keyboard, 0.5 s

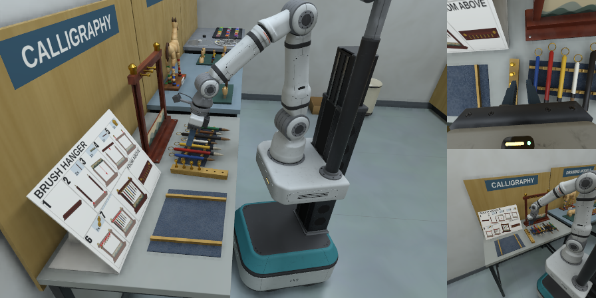R -113 564 885, -29 96 -6, 3 7 100, 20. Base. Camera 687, 1 56 83, 100 -2 0

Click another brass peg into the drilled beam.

> d31 f36 s38 i3 e2 l14
